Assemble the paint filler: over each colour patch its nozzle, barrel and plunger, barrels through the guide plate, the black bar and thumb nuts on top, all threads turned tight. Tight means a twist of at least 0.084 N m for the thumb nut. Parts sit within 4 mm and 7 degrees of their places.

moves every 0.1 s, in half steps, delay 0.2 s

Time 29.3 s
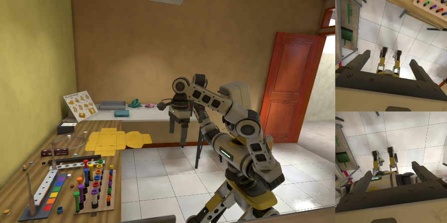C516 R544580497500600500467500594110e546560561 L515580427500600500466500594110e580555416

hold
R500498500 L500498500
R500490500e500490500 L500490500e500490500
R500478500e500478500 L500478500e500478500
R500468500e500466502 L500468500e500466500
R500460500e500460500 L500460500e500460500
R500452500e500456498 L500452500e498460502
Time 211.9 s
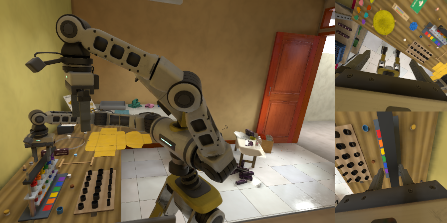C516 R363628446499600500406499466042e414586496 L447545363500600500444500583110e512522368

R540498473500464498500
R540498471500464498500
R543498468498462500500
R545500466498462500500
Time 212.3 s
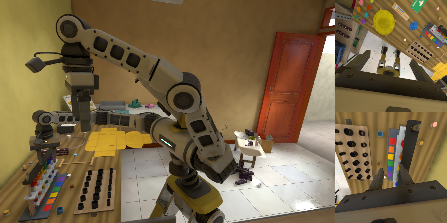C516 R373626439499600501417500444042e414586496 L447545363500600500444500583110e512522368

R547500466500464500500
R552500463500464500500
R556500460500464498500
R558500460500462498500
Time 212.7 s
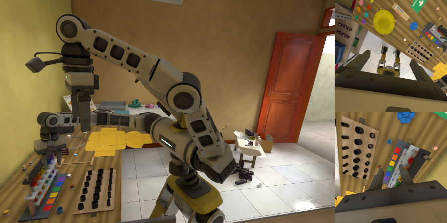C516 R383626432499600500436499423042e414587495 L447545363500600500444500583110e512522368

R559500458500462500500e497494481
R559502458500464500500e497496479
R559506458500464500500
R556510462500464500500
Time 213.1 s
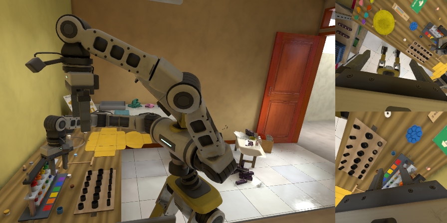C516 R396626423499600500460500408042e413587490 L447545363500600500444500583110e513521368

R552514463500464498500
R548516464500462498500
R545520468500462500500
R543524470500464500500
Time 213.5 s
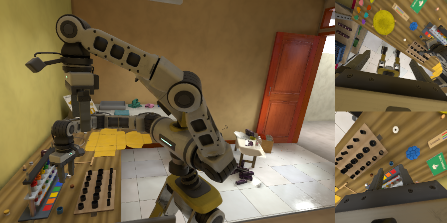C516 R408628414500600500487500401042e413589484 L447545363500600500444500583110e513521368

R538528473500464500500
R536534473500464500500
R541548469500474500500
R545566468500486500500
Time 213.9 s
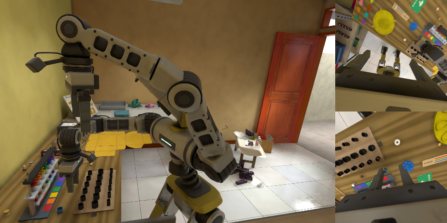C516 R417634408499600500515500401042e413592478 L447545363500600500444500583110e513521368

R540584471
R531596478
R520598485e510538487
R512594490
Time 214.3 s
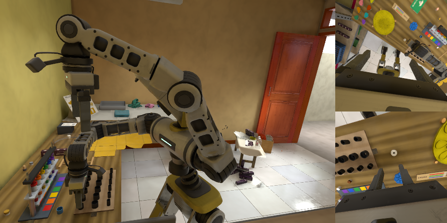C516 R426650402499600500525500403042e415601472 L447545363500600500444500583110e513521368

R507576495
R502556500
R500528500
R500508500
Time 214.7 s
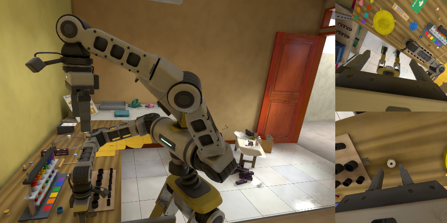C516 R428668400499600500524500403042e417607471 L447545363500600500444500583110e513521368

hold
hold
R500506500500486500500
R500514498500472500500
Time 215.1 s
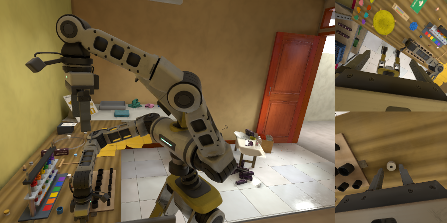C516 R428670400499600500524500403042e417608471 L447545363500600500444500583110e513521368

R500518498500468500500
R500520498500468500500
R500524498500480500500
R500528498500492500500
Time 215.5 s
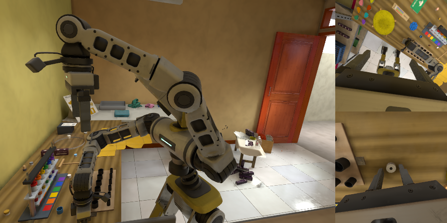C516 R428674400499600500545500411042e417609470 L447545363500600500444500583110e513521368

R500518500
hold
hold
R500504502500500500480
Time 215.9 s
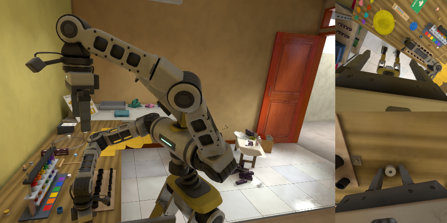C516 R428677399499600500549500413042e418610470 L447545363500600500444500583110e513521368

hold
hold
hold
R500488500500500500493
R500460500
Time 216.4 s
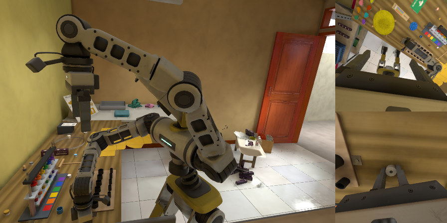C516 R428677399499600500549500413028e418610470 L447545363500600500444500583110e513521368

R498426500
R498404500
R496394501
R493392503
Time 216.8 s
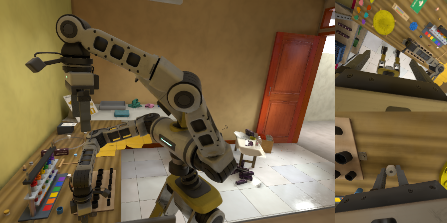C516 R428663399499600499549500413028e416604471 L447545363500600500444500583110e513521368

R489392505
R485392504500498498500e490440501
R477392505e492442501
R471394508502498500500e496444501 Le502498500
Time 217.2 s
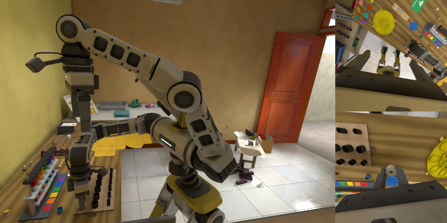C516 R426640400500600499549500413028e413593471 L447545363500600500444500583110e513521368

R462400511e499434508
R452406511e500422512
R435416515e504430517
R421430519e504450513
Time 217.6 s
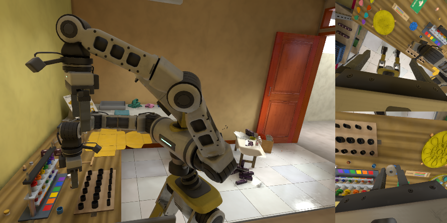C516 R417618402500600500550500414028e413578473 L447545363500600500444500583110e513521368

R410452523500498500500e506458517
R399472526e505470511
R395488525
R393500525
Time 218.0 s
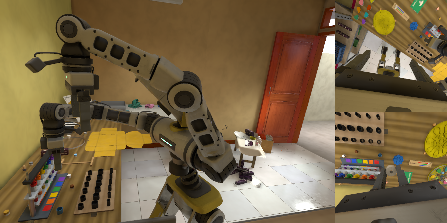C516 R398606407500600500551500414028e414569475 L447545363500600500444500583110e513521368

R393506525
R395510525500498502500
R412514522
R437520515
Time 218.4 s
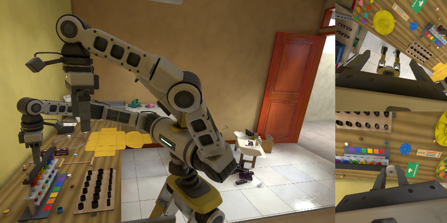C516 R375607413501600499551499414028e414569471 L447545363500600500444500583110e513521368

R464518509
R486512502
hold
hold
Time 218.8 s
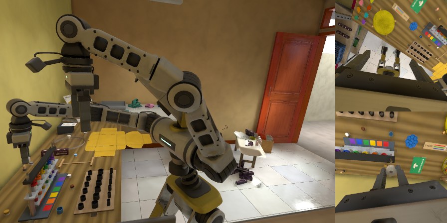C516 R366610415500600499552500414028e414570467 L447545363500600500444500583110e513521368

hold
hold
R500524500500490500500
R498546498500482500500
R498554498500478500500
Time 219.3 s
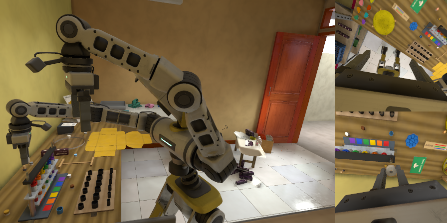C516 R366610415500600499552500415028e414571467 L447545363500600500444500583110e513521368

R498548500500480500500e497518510
R500534500500488500500e497510506
R500522500
R500518500
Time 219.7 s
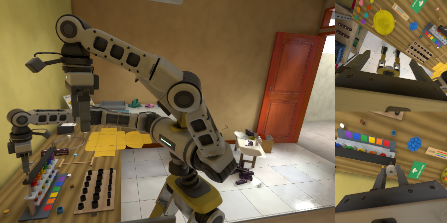C516 R366621415500600500564500424028e413576469 L447545363500600500444500583110e513520368

R500520500500508500500
R500510500500544500500
R500508500500582500500
R500508500500602500500
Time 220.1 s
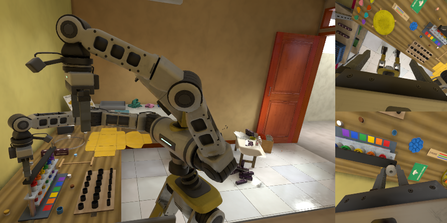C516 R366624415500600499560500420028e413577469 L448545363500600500444500583110e513520368

R500508500500606500500e500498500
R500508500500608498500e502498500
R500508502500608498500
R500508502500606500500
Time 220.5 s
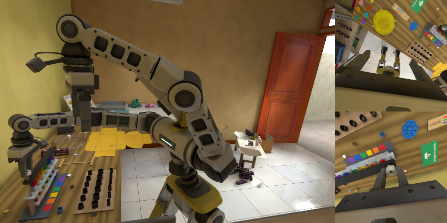C516 R366624415499600500491500400028e413577469 L448545363500600500444500583110e513521368

R502508502500606500500
R502508502498608498500e498498500
R502508502498608498500
R502508502500606500500
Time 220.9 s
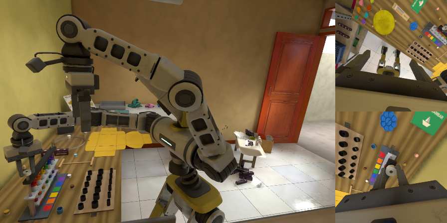C516 R366624415499600500423500436028e413577469 L447545363500600500444500583110e513520368

R504508503500606500500
R504508503498608500500
R504506503500608498500e501502504
R504506503500606498500
